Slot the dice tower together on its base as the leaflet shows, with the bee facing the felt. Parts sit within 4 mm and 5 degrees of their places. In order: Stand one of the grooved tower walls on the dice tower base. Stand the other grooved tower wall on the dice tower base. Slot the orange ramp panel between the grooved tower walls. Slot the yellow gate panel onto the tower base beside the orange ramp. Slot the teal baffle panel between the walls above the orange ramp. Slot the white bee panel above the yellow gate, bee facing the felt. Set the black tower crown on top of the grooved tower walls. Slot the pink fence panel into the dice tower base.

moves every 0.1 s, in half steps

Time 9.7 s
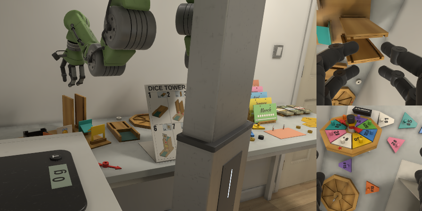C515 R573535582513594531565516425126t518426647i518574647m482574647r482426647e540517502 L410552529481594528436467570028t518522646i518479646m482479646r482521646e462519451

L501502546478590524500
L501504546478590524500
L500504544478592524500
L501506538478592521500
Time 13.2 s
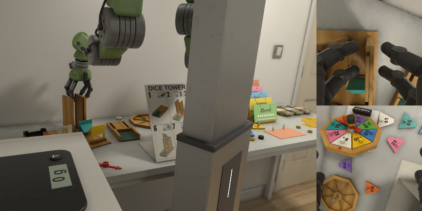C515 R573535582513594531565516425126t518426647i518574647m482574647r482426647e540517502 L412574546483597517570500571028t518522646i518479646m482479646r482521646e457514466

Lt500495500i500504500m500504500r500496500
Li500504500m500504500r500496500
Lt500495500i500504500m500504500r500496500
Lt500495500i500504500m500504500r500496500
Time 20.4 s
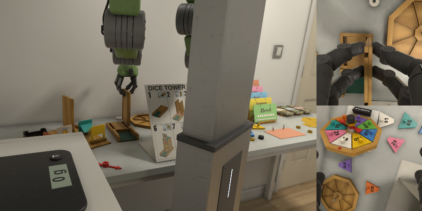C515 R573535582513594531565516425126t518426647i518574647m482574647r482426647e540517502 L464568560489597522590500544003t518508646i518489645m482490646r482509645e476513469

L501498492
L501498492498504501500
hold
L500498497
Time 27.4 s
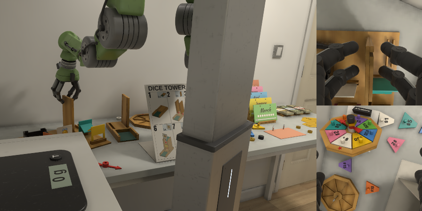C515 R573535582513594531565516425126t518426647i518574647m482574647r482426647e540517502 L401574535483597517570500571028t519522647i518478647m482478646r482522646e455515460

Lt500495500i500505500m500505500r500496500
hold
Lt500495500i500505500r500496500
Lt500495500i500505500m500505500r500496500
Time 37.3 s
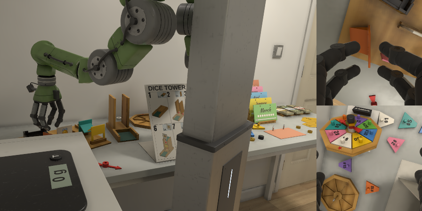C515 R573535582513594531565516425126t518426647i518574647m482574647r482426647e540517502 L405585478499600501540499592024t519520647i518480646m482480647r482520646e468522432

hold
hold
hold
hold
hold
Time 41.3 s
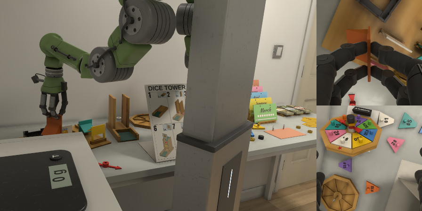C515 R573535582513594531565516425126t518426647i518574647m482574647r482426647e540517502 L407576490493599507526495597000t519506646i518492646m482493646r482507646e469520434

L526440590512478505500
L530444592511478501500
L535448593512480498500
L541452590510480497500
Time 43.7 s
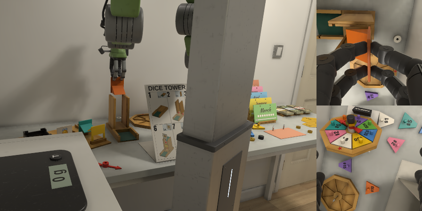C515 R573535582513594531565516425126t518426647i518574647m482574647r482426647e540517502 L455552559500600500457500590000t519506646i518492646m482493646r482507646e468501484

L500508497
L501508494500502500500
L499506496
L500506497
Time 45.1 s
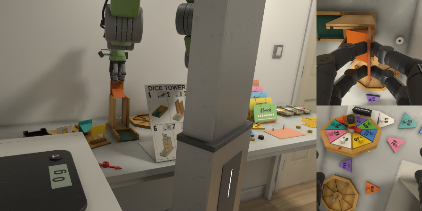C515 R573535582513594531565516425126t518426647i518574647m482574647r482426647e540517502 L454555559500600499458501591000t519506646i518492646m482493646r482507646e468502484

hold
L500510497t500488495i499519490m499518491r499482491
L500526497t500491496i499516492m499514493r499486493
L502540496t500493497i499513494m499511495r499489495
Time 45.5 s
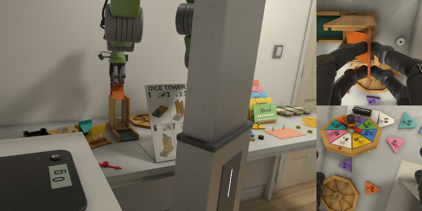C515 R573535582513594531565516425126t518426647i518574647m482574647r482426647e540517502 L454559559500600499458501591000t519507646i518492646m482493646r482508646e468503484

L500548497t500494497i499511495m499509496r499491496
L500552497t500495498i499509496m499508497r499492497
L500552497501498502500t500495498i499508496m499507497r499493497
L502552496t500496498i499507497m499506497r499494497
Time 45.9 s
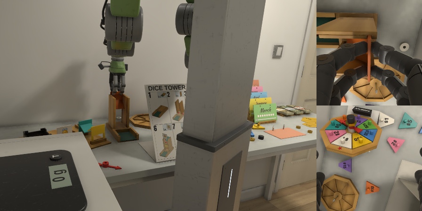C515 R573535582513594531565516425126t518426647i518574647m482574647r482426647e540517502 L454570559500600499457501590000t519508647i518492647m482492647r482508646e468507483

L501552494m499506497r499494497
L499552496i499506497m499506497
L499554496t500496499m499505498r499495498
L500552497500500503500i499506498m499505498r499495498
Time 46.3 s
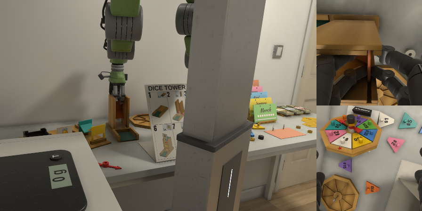C515 R573535582513594531565516425126t518426647i518574647m482574647r482426647e540517502 L454582559499600499457501590000t519508647i518492646m482492647r482508646e468510483

L500546497i499505498m499505498r499495498
L500536497i499506498m499505498r499495498
L500524497
L500514497i499506497m499505498r499496498
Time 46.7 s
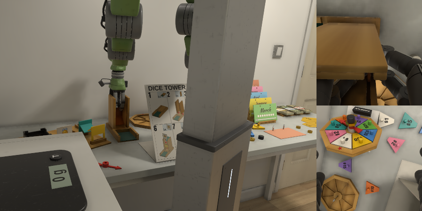C515 R573535582513594531565516425126t518426647i518574647m482574647r482426647e540517502 L454589559498600499457501590000t519508647i518491647m482492647r482508646e468511485

L502510496i499506497m499505498r499496498
Li499506497m499505498r499495498
L500500497i499506498m499505498r499495499
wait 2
Lt500498499i500503499m500502499r500498499
Lt500500499i500500499m500501500r500500499
Lt500501500i500499500m500499500r500501500
Lt500502500i500498500m500498500r500502500
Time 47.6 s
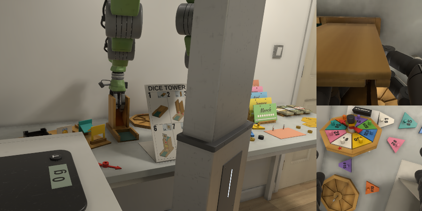C515 R573535582513594531565516425126t518426647i518574647m482574647r482426647e540517502 L454590559498600499457500590003t519509647i518490647m482491647r482510646e468511485

L500498497t500502500i500498500m500497500r500502500
Lt500503500i500497500m500497500r500503500
Lt500507500i500494500m500494500r500506500
Lt500506500i500495500r500505500
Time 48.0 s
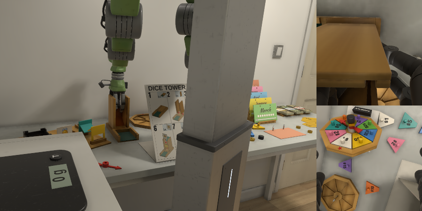C515 R573535582513594531565516425126t518426647i518574647m482574647r482426647e540517502 L454590559498600499457501590012t519514647i518486647m482487647r482514646e468511485

Li500497500
hold
L500490497t500502500i500498500m500497500r500503500
L500476497r500502500
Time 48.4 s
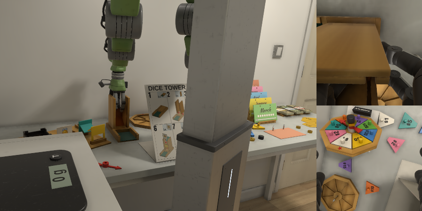C515 R573535582513594531565516425126t518426647i518574647m482574647r482426647e540517502 L454589559498600499457500590018t519517647i518484647m482483647r482517646e468511485

L500458497i500498500
L501442494
L500430497
L500426497
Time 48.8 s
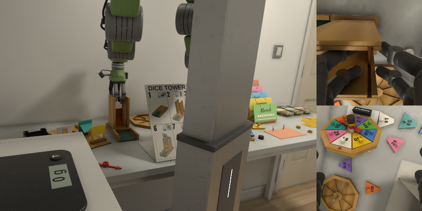C515 R573535582513594531565516425126t518426647i518574647m482574647r482426647e540517502 L454577559498600499457500590020t519518647i518482647m482482647r482518646e468510483

L501426494503498500500
L498428488513498503500
L495440473525494505500
L492458450539490506500
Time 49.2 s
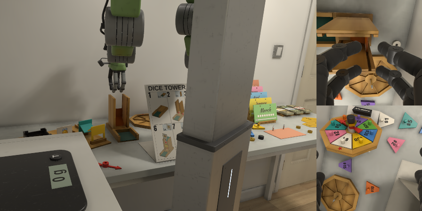C515 R573536582513594531565516425126t518426647i518574647m482574647r482426647e540517502 L454563556496599512455487588020t519518647i518482647m482482647r482518646e469512475

L488472426545488507500
L485486406538486505500
L483502398527484501500
L480516397516484500500
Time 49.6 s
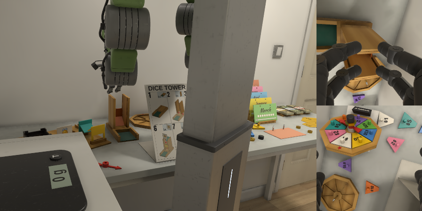C515 R573535582513594531565516425126t518426647i518574647m482574647r482426647e540517502 L450561537490593536447465577020t519518647i518482647m482482647r482518646e473526447

L481528402507484499500
L483538405498484501500
L483546408494482505500
L485554413492482509500
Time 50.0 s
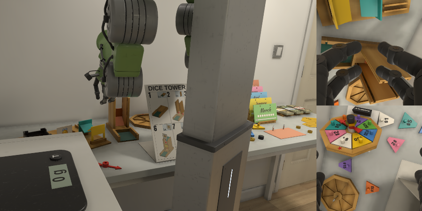C515 R573535582513594531565516425126t518426647i518574647m482574647r482426647e540517503 L446569518484593534438464570020t519518647i518482647m482482647r482518646e478530427

L487562422492484512500
L491568442496486514500
L494564461499488514500
L498550478502492512500
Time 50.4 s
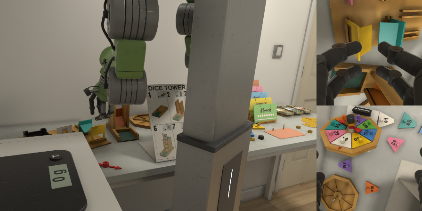C515 R573535582513594531565516425126t518426647i518574647m482574647r482426647e540517502 L444582507472591530435459565020t519518647i518482647m482482647r482518646e481532415

L500532490501496507500
L500516497
hold
L502500499
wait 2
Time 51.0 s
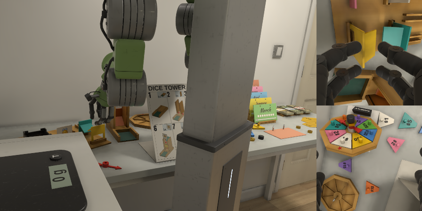C515 R573535582513594531565516425126t518426647i518574647m482574647r482426647e540517502 L444585506470591530436458564020t519518647i518482647m482482647r482518646e481532413

hold
hold
L498500501
hold
hold
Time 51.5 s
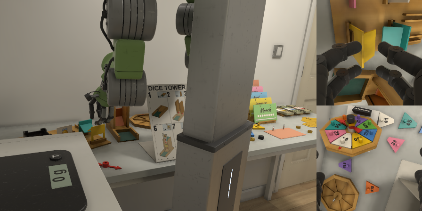C515 R573535582513594531565516425126t518426647i518574647m482574647r482426647e540517502 L444585506470591530436458564020t519518647i518482647m482482647r482518646e481532413

hold
L500510497
L500520497
L500526500501500502500
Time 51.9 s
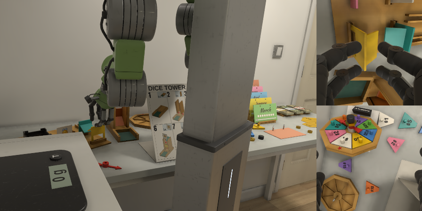C515 R573535582513594531565516425126t518426647i518574647m482574647r482426647e540517502 L444588506470591530436458564020t519518647i518482647m482482647r482518646e481532413

L500526500
L500526497
L500520497
L500512497
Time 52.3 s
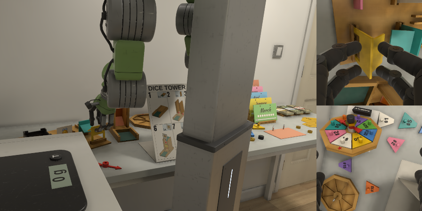C515 R573535582513594531565516425126t518426647i518574647m482574647r482426647e540517502 L444593506470590530436457564020t519518647i518482647m482482647r482518646e481533413

hold
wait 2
Lt500494500i500505500m500505500r500495500
hold
Lt500494500i500505500m500505500
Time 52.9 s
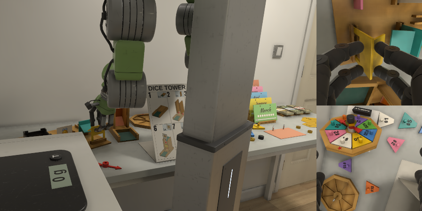C515 R573535582513594531565516425126t518426647i518574647m482574647r482426647e540517502 L444593506470590530436457564011t519513647i518486647m482485647r482514646e481533413

Lt500494500i500506500m500506500r500495500
Lt500494500i500505500m500506500r500495500
Lt500494500i500506500m500506500r500495500
Lt500499499i500501499m500503499r500495500
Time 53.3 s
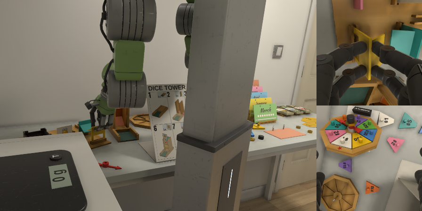C515 R573535582513594531565516425126t518426647i518574647m482574647r482426647e540517502 L444593506470590530436457564003t519509648i518490648m482490648r482510647e481533413

Lt500497498i500503498m500503498r500498499
Lt500493497i500508496m500508496r500494497
L500500500t500490496i500512495m500512495r500490495
L500494500
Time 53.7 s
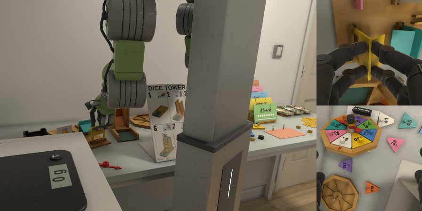C515 R573535582513594531565516425126t518426647i518574647m482574647r482426647e540517502 L444593506470590530436457564001t519508647i518490646m482491646r482508646e481533413

L500484500
L500472500
L500466500502500499500
L501456502502502496500
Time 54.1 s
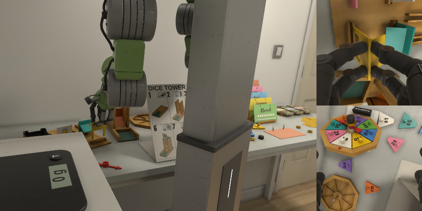C515 R573535582513594531565516425126t518426647i518574647m482574647r482426647e540517502 L444587506470590531436457564001t519507647i518490646m482491647r482508646e481533413

L504440505502506493500
L507424515502508490500
L512416527503512487500
L518414540504514486500
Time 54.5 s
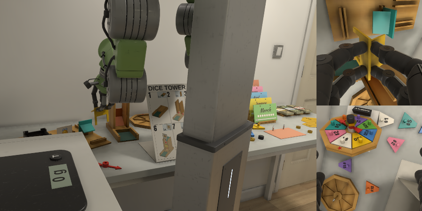C515 R573535582513594531565516425126t518426647i518574647m482574647r482426647e540517502 L446571511480592534438461568001t519507647i518490646m482491647r482508646e481531416

L522416549503516487500
L527422558502516490500
L531430565502516493500
L534440573502516499500e483474574
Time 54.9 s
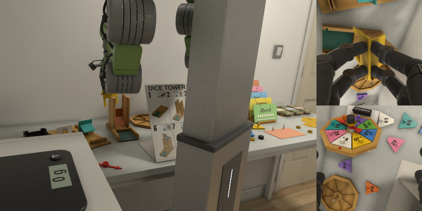C515 R573535582513594531565516425126t518426647i518574647m482574647r482426647e540517502 L452555524489592538443463574001t519507647i518490646m482491647r482508646e477528429

L538448577500516503500
L540460576499516508500
L537474570498514517500
L529492554500512518500
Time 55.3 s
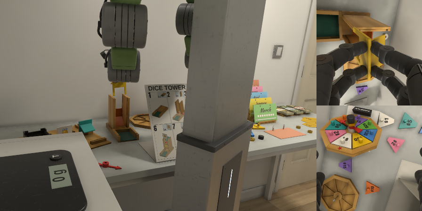C515 R573535582513594531565516425126t518426647i518574647m482574647r482426647e540517502 L460549540485592537455460580001t519507647i518490646m482491647r482508646e476523445

L520506533500510516500
L511512514500506510500
hold
hold
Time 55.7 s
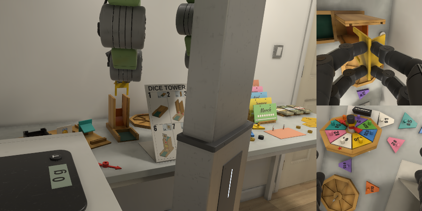C515 R573535582513594531565516425126t518426647i518574647m482574647r482426647e540517502 L462550543481591538461458582001t519507647i518490646m482491647r482508646e477523448

hold
hold
hold
L499504498499502498500
L496508498495502497500
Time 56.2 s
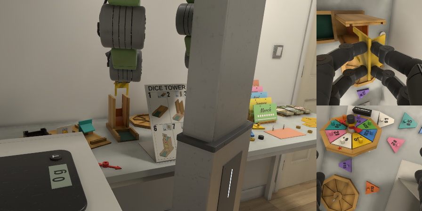C515 R573535582513594531565516425126t518426647i518574647m482574647r482426647e540517502 L462551543482591538461458582001t519507647i518490646m482491647r482508646e477523448

L497508497
L500506497
L500506497
L500506497
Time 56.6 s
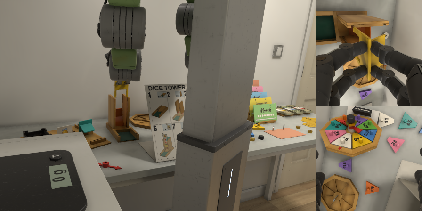C515 R573535582513594531565516425126t518426647i518574647m482574647r482426647e540517502 L462553543483592536461460583001t519507647i518490646m482491647r482508646e477523449

L500508497
L500508497500500500500
L500506497
hold
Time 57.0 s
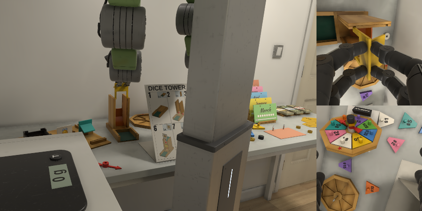C515 R573535582513594531565516425126t518426647i518574647m482574647r482426647e540517502 L462554543483592536461461583001t519507647i518490646m482491647r482508646e477523449

hold
hold
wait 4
L499512496
L499526496
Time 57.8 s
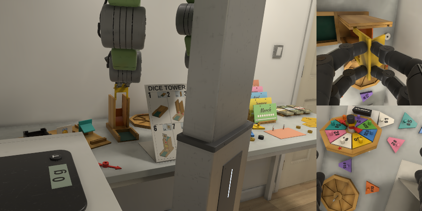C515 R573535582513594531565516425126t518426647i518574647m482574647r482426647e540517502 L462556543483592535460461583001t519507647i518490646m482491647r482508646e477524448

L500540497
L502548499
L502554496500502500500
L502554496
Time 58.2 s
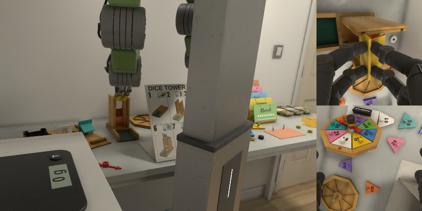C515 R573535582513594531565516425126t518426647i518574647m482574647r482426647e540517502 L462567543483592535461461583001t519507647i518490646m482491647r482508646e477526446

L499552496
L499552496501500502500
L502554496
L502554496
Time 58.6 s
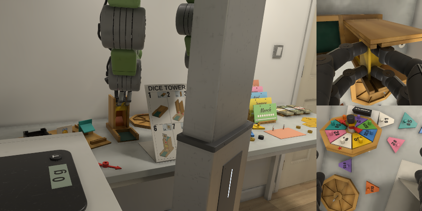C515 R573535582513594531565516425126t518426647i518574647m482574647r482426647e540517502 L462578543483592535461461583001t519507647i518490646m482491647r482508646e477529444

L500552497
L500548497
L500536497
L500524497
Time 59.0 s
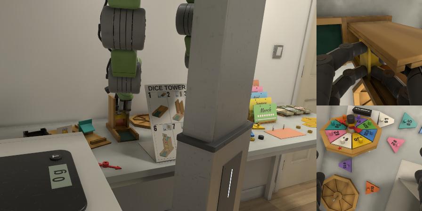C515 R573535582513594531565516425126t518426647i518574647m482574647r482426647e540517502 L462588543483592535461461583001t519507647i518490646m482491647r482508646e477531444

L500514497
L500510497
L500506497
hold
Lt500492497i500510496r500490495
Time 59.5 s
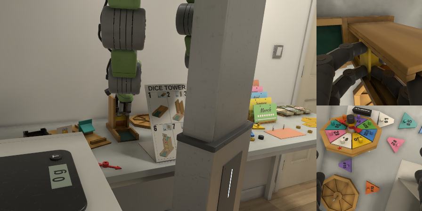C515 R573535582513594531565516425126t518426647i518574647m482574647r482426647e540517502 L462589543483592536461460583001t519507647i518490646m482491647r482509646e477531444

hold
Lt500494497i500508497m500508497r500492496
L500502497t500498499i500503499m500503499r500497499
L500500497t500501500i500499500m500499500r500501500
Lt500501500r500501500
Lt500502500i500498500m500498500r500502500
Lt500502500i500497500m500497500r500502500
Lt500507500i500494500m500494500r500506500
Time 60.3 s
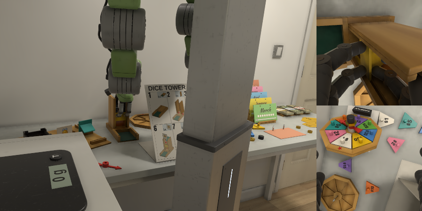C515 R573535582513594531565516425126t518426647i518574647m482574647r482426647e540517502 L462589543483592536461460583007t519511647i518488647m482488647r482512646e477531444

Lt500508499r500506500
Lt500506499i500497500r500504500
Lt500501500r500501500
hold
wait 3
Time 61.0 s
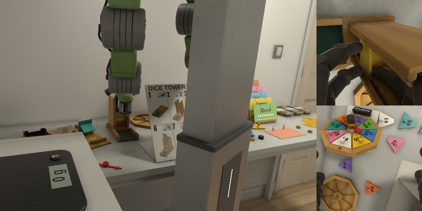C515 R573535582513594531565516425126t518426647i518574647m482574647r482426647e540517502 L462589543483592536461460583017t519516647i518484647m482484647r482516646e477531444

L500486497t500504500i500496500m500496500r500504500
L500468497
L500448497
L500436497
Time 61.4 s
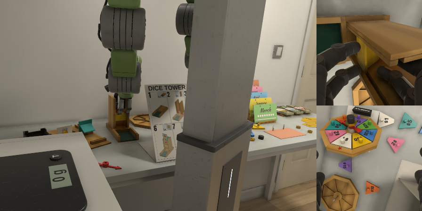C515 R573535582513594531565516425126t518426647i518574647m482574647r482426647e540517502 L462583543483592536461460583024t519520647i518480647m482480647r482519646e477531444

L500430497
L499426498
L496424495497500497500
L488426492499498493500
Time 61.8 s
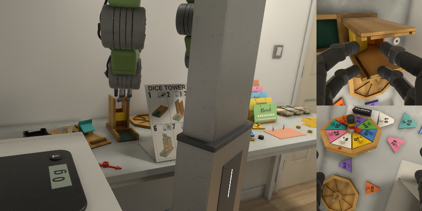C515 R573535582513594531565516425126t518426647i518574647m482574647r482426647e540517502 L462568543483592536461461583025t519520647i518480647m482480647r482520646e477527445

L462440479501490486500
L433460467503484482500
L419494458504482486500
L416524455505480493500
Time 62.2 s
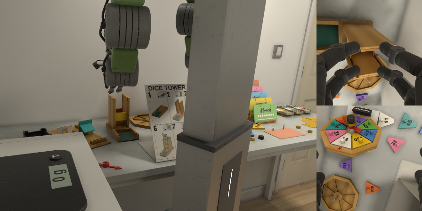C515 R573535582513594531565516425126t518426647i518574647m482574647r482426647e540517502 L450560537490593536450464578025t519520647i518480647m482480647r482520646e474526443

L420546457499480498500
L426554460492482499500
L432564465483482496500
L436570470474484490500
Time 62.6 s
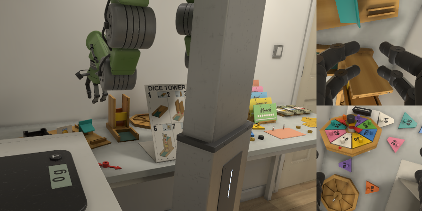C515 R573535582513594531565516425126t518426647i518574647m482574647r482426647e540517502 L434571529488595530438469572025t519520647i518480647m482480647r482520646e471528441

L448570475466486487500
L462562485464488485500
L477548491473492489500
L489532493481494493500
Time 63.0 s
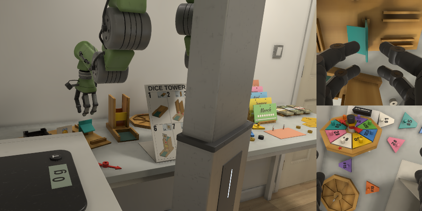C515 R573535582513594531565516425126t518426647i518574647m482574647r482426647e540517502 L425585525496600507430493571025t519520647i518480647m482480647r482520646e464525452

L498516494
hold
L503498497500500500500
hold
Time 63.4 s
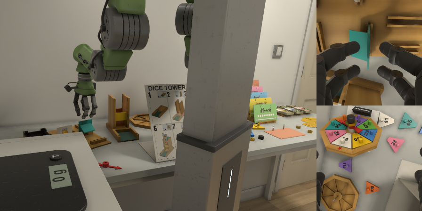C515 R573535582513594531565516425126t518426647i518574647m482574647r482426647e540517502 L425587524498600502429497571025t519520647i518480647m482480647r482520646e463525455

hold
hold
hold
hold
